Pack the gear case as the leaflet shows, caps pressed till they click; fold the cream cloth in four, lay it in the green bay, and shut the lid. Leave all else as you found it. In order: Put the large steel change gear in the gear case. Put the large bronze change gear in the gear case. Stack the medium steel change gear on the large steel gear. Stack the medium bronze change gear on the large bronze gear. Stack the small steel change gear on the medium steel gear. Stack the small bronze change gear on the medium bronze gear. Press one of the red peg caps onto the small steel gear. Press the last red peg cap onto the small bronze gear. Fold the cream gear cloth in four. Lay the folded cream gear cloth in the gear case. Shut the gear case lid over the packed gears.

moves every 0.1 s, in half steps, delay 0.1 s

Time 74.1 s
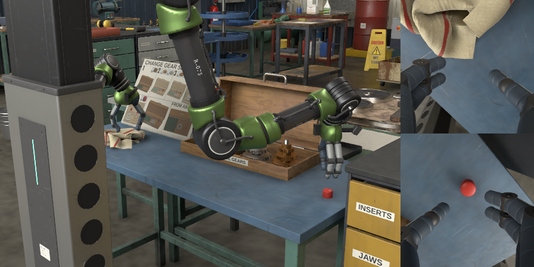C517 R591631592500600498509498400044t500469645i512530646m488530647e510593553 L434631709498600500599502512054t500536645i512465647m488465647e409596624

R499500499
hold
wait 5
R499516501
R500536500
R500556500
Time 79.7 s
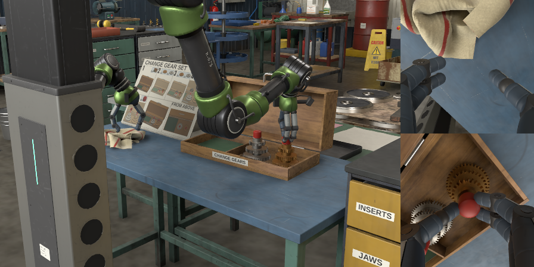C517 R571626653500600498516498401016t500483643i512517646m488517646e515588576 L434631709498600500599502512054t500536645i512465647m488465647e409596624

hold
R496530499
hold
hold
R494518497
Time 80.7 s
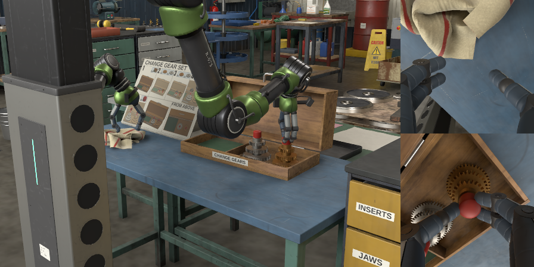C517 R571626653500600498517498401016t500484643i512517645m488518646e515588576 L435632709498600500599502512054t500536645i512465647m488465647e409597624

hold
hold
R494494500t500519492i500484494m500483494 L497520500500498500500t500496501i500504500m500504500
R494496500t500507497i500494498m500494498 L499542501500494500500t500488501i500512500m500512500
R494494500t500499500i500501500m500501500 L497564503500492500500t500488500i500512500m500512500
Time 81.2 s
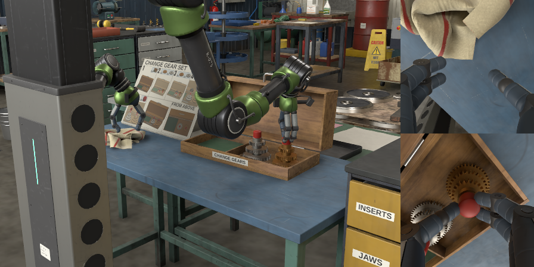C517 R571626653500600498517498401018t500483644i512518646m488518646e515588576 L435635709498600500599502513041t500530646i512471647m488471647e409596623

R496490499t500498500i500502500m500502500 L499574504500492500500t500498500i500502500m500501500
R494470497t500497500i500503500m500503500 L497576506500492500500t500494498i500505499m500505499
R496450487500502500500t500497500i500503500m500504500 L497570506500492500500t500496500i500504500m500504500
R496440450500506500500t500492501i500507500m500507500 L497550503t500495499i500505499m500505499
R496442404500512500500m500507500 Lt500491497i500508498m500508498
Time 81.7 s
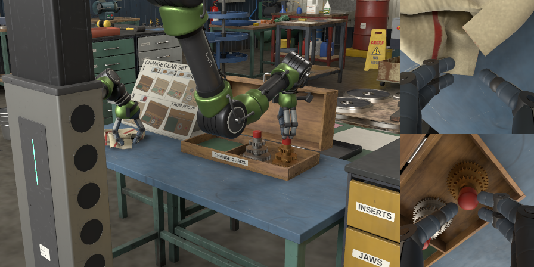C517 R570619650500600498515498401031t500476644i512524646m488524646e515588575 L434648711498600499598502518027t500522645i512478646m488478646e408596622

R492460360500518500500t500494501 Lt500499500i500502500m500502500
R490476334500520500500 Lt500495499i500504499m500504499
R487488323499522501500 Lt500492498i500507499m500507499
R488494319499522501500t500499500i500501500 Lt500504502i500497501m500498501
R488496319497524500500 Li500495502m500495502
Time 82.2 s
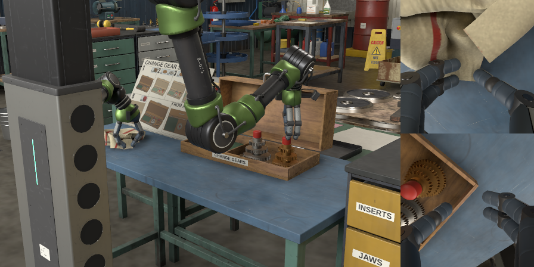C517 R569614622500600499503499400038t500472645i512527646m488528646e505594560 L434648710498600499598502518013t500515643i512485645m488484645e408596622

R488496319497522500500 Li500492503m500493503
R488496322497522500500 Lt500506502i500493502m500494502
R490496329499522501500 Lt500506502m500495502
R489498357499518501500
R490498390497514500500 Lt500505501i500496501m500496501
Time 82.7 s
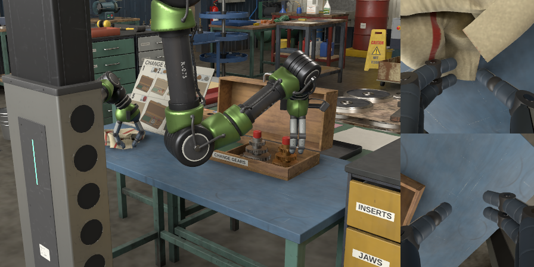C517 R567614589499600499488499401039t500472645i512528646m488528646e492596549 L434648710498600500598502518025t500521645i512478647m488479647e408596622

R492500432 Lt500505501m500496501
R496500465 Li500498501
hold
Li500499501
R499500499500500500500
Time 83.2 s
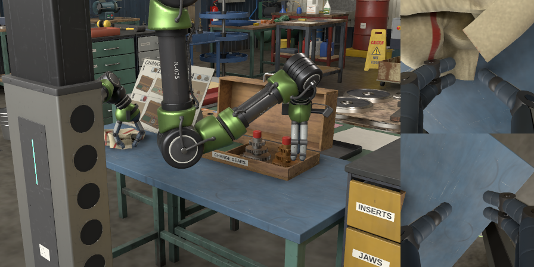C517 R566614580500600498485498401039t500472645i512528646m488528646e488596548 L434648711498600500598502518028t500523645i512477647m488478647e408596622

Li500500501m500498501
Li500501500
Lt500498501i500505500m500503501
R500498500 Lt500495500i500506499m500506500
Lt500495500i500506500
Lt500494499i500506499m500507499
Lt500494500i500505500m500506500
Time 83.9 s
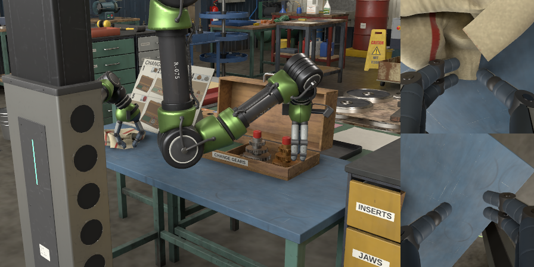C517 R566614580500600498485498401039t500472645i512528646m488528646e489596548 L435648711498600500598502518019t500519646i512484647m488483647e409596622

Lt500495500i500506500m500505500
L497506497t500495500i500505500m500505500
Lt500495500i500505500m500505500
Lt500495500i500505500m500505500
Lt500495500i500505500m500505500
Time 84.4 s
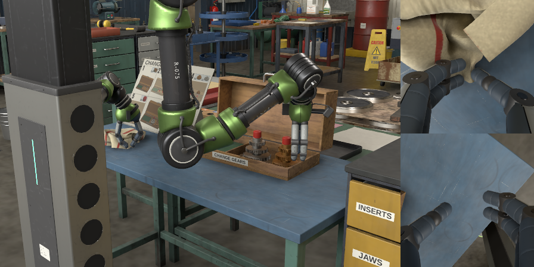C517 R566614580500600498485498401039t500472645i512528646m488528646e489596548 L434648711498600500598502518004t500512645i512491647m488491646e408596622

Lt500495500i500505500m500505500
Lt500495500i500505500m500504500
Lt500495500i500505500m500504500
Lt500494500i500506500m500505500
Lt500499499m500506499
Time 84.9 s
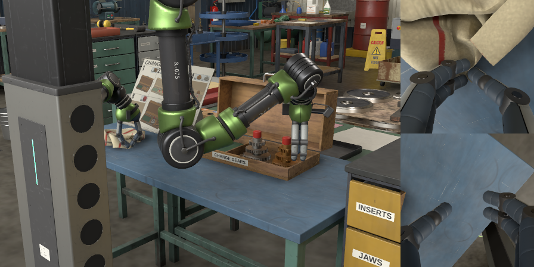C517 R566614580500600498485498401039t500472645i512528646m488528646e489596548 L435647711498600500598502518000t500509647i512495648m488494647e408596622

Lt500494497i500505498m500505498
Lt500489495i500509496m500508496
Lt500484493i500511494m500510495
Li500511495
hold
Lt500485494
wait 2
R497496500 L497504497
R497488500e500492500 L497498497e500490497
R497476500e500478500 L497484497e500478497
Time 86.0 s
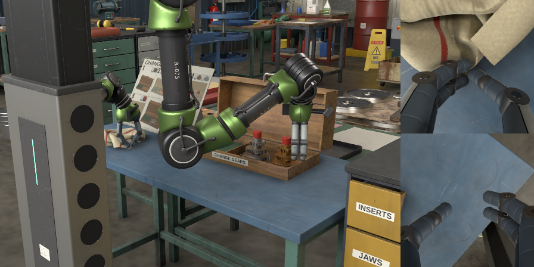C517 R566613580500600498485498401039t500472645i512528646m488528646e489596548 L434647711498600500598502518000t500509646i512496647m488496647e408596622

R499462499e500462500 L497468497e500462497
R499448499e500450500 L499448499e500450500
R499436499e503444500 L499434499e500444500
R499430499e504442501 L499428499e500442500
R499432499e504442501 L499432499e500442500
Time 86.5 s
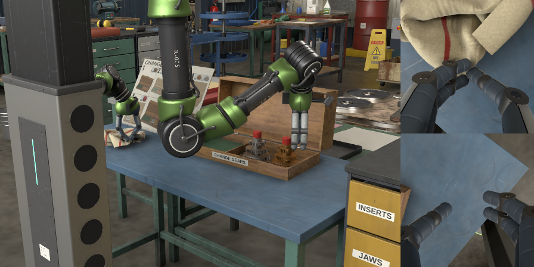C517 R566604580500600498485498401039t500472645i512528646m488528646e489588548 L434638710498600500598502518000t500509646i512496648m488496647e408588622

R499438499e503442500 L499438499e500442500
R499440499e500442500 L500440500e500442500
R499440499e500442500 L500440500e500442500
R499442499e500442500 L499442499e500442500
R499442499e500442500 L499442499e500442500
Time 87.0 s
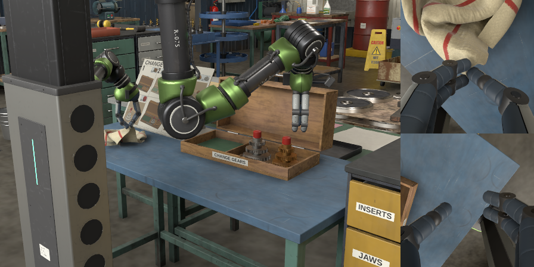C517 R566592580500600498485498401039t500472645i512528646m488528646e489576548 L434626710498600499598502518000t500509646i512496648m488496647e408576622

R499444499e500442500 L499444499e500442500
R499442499e500442500 L499442499e500442500
R499442499e500442500 L499442499e500442500
R499442499e500442500 L499442499e500442500
R499440499e500442500 L499440499e500442500
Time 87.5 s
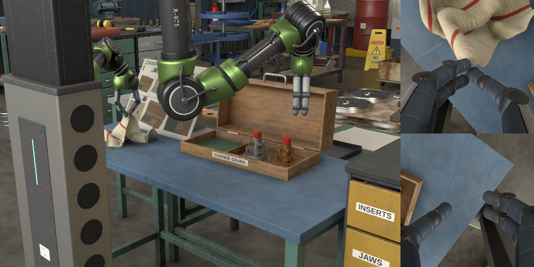C517 R566581580500600498485498401039t500472645i512528646m488528646e489565548 L434615710498600499598502518000t500509646i512496648m488496647e408565622

R499440499e500442500 L499440499e500442500
R499442499e500442500 L499442499e500442500
R499442499e500442500 L499442499e500442500
R499444499e499442499 L499444499e500442500
R499450499e496442499 L499450499e499442499
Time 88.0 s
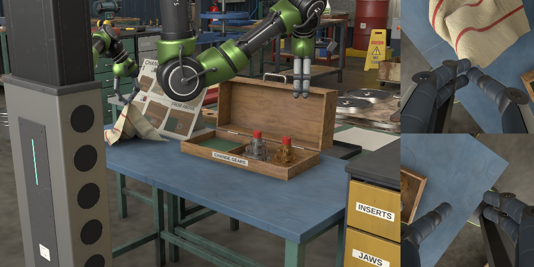C517 R566568580500600498485498401039t500472645i512528646m488528646e489554548 L434603710498600499598502518000t500509646i512496648m488496647e408554622

R499462499e493448498 L499460499e499448499
R499476499e493464498
hold
hold
hold
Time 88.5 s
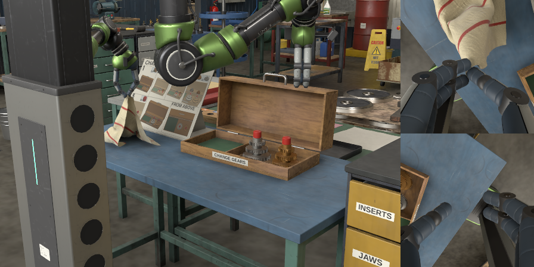C517 R566565581500600498485498401039t500472645i512528646m488528646e488547548 L434600710498600499598502518000t500509646i512496648m488496647e408547622

hold
hold
hold
hold
hold
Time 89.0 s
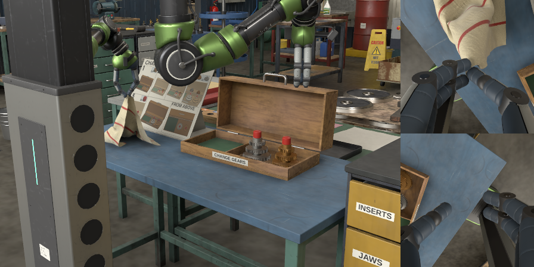C517 R566565581500600498485498401039t500472645i512528646m488528646e488547548 L434600710498600499598502518000t500509646i512496648m488496647e408547622

hold
hold
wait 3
L514484480500506497500
L532466461500514494500
L560444430499526490500
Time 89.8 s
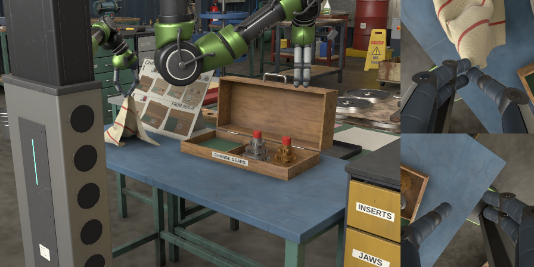C517 R566565581500600498485498401039t500472645i512528646m488528646e488547548 L436598709499600499599501516000t500509646i512496648m488496647e408547621

L580424408499536487500
L595412388497544486500
L602404381497548483500
L605402378497550483500
L605402378495550483500
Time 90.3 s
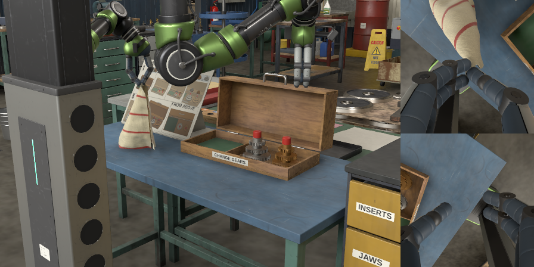C517 R566565580500600498485498401039t500472645i512528646m488528646e488547548 L454582689507600498599493489000t500509646i512496648m488496647e405546613

L605404378495550483500
L605408376495548483500
L606418374496544484500
L608426373495540486500
R497498497 L608440373496534487500
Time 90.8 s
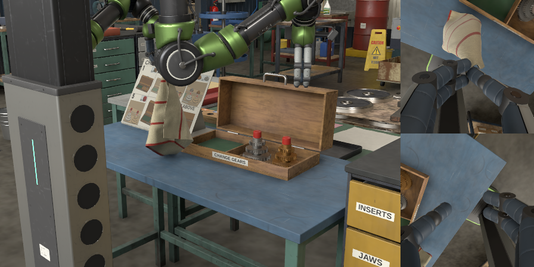C517 R566565581500600498485498401039t500472645i512528646m488528646e488547548 L475565666515599493590483460000t500509646i512496648m488496647e401546615

L606450371494530489500
L606462371494524489500
L606472371494520491500
L605478373494518491500
L605482373493516493500
